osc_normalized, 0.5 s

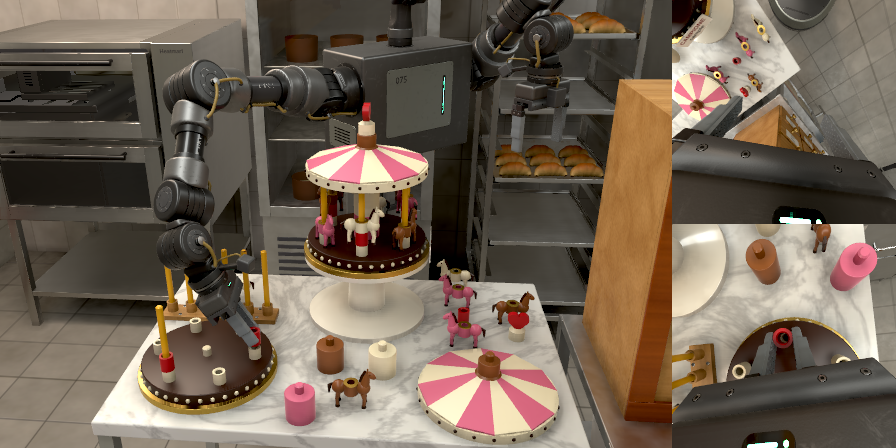R 430 -650 84, 29 41 -86, 82 -57 0, 23. L 527 -25 362, 0 0 -100, 0 100 0, 110. Base. Camera 1378 -1088 755, -76 51 -40, 56 83 -2

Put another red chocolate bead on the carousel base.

[-0.001, -0.002, -0.043, -0.005, 0.004, 0.000, 0.62, 0.000, 0.000, 0.000, 0.000, 0.000, 0.000, -1.00, 0.000, 0.000, 0.000]
